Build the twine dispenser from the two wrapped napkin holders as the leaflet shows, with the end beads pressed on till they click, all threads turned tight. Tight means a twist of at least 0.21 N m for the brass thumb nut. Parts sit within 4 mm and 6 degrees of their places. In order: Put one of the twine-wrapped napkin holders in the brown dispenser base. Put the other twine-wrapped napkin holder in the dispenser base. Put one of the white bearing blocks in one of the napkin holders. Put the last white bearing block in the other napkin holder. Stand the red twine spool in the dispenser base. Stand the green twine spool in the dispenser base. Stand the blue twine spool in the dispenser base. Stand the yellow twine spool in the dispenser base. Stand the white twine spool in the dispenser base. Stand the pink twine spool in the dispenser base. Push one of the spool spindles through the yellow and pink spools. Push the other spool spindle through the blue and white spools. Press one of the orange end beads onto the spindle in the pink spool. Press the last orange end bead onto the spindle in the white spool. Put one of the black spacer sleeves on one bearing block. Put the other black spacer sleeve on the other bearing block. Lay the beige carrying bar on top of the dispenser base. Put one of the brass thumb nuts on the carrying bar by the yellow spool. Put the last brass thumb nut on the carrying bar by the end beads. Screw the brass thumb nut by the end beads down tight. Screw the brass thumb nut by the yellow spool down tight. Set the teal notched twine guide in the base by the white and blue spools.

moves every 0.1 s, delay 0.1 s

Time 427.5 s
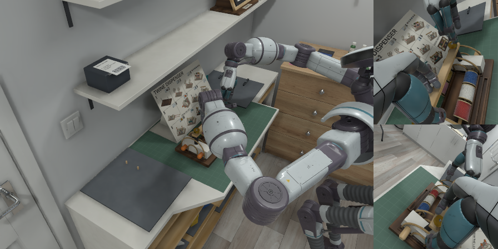C539 R548710563500600499455499410030t521523653i521594655m509554593e657681630 L521717521500600501515501401045t521475653i534409654m509409654e554682387

R482501493498500501500
R486501493 Li500499501
R492501497
hold
hold
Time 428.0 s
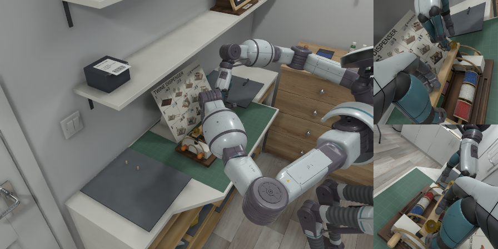C539 R542710560499600497456497410030t521523653i521594655m509554593e652683626 L521717521500600501515501401045t521475653i534409655m509409654e554682387

hold
hold
Rt500496501i501505501m500500505
Rt500485502i504516502m499502523
Rt500473501i507526501m497527550
Rt500472498i508524499m500567552
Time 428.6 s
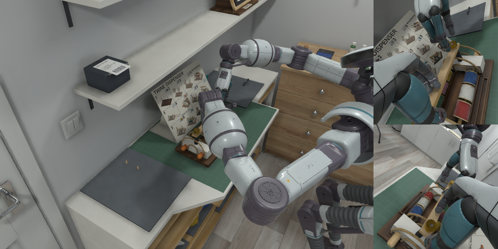C539 R542710560499600497456497411040t521517655i523601656m508553603e652683626 L521717521500600501515501401045t521475653i533409655m509409654e554682387

Rt500480496i508516497m501563532 Li501499500
Ri505509498m503540508
Rm502519500
hold
L500507500
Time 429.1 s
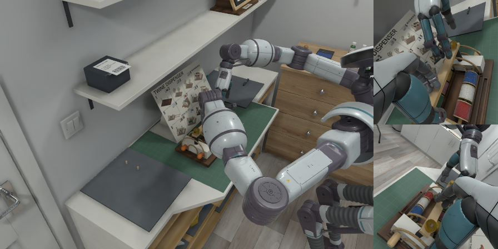C539 R542710560499600497456497410119t521487652i533628654m509625655e652683626 L521717521500600501515501401045t521475653i534409654m509409654e554682387

Rt500507502i500497501m500499500
R499503500t500510502i500493501m500495500
R499506500t500512501i500490501m500492500e502499501
R499508500t500511500i500490500m500490500
R500508501t500510500i500491500m500490500
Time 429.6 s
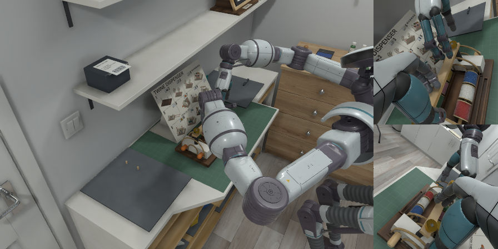C539 R542711560499600497456497411106t521497654i533621655m509625655e652683626 L521717521500600501515501401045t521475653i534409654m509409654e554682387

R500509500t500510500i501490500m500490500 Li500499501
R499508501t500510500i501490500m500490500
R499505500t500511500i500490500m500489500
R499503500t500510500i500490500m500489500
Rt500509500i500490500m500489500
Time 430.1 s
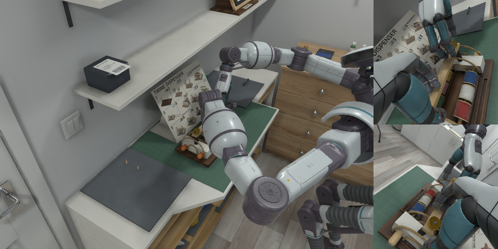C539 R542715560499600497455497411073t521513653i534605655m509608655e652684626 L521717521500600501515501401045t521475653i533410655m509409654e554682387

Rt500507500i500490500m500489500
Rt500508500i500490500m500489500
Rt500507500i500494500m500495500
Rt500502500i500495500m500495500
Rt500503500m500496500
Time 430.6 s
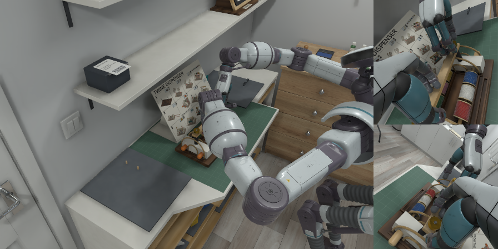C539 R542715560499600497455497411044t521526654i534589655m509591655e652685626 L521717521500600501515501401045t521475653i533410655m509409654e554682387

Rt501502499i500497499m500497499
Rt500501500i500500499m500499500
Rt500501500i500501500 Li501498501
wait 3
R499502501t500503500i500497500m500497500
R499503501i500498500m500498500
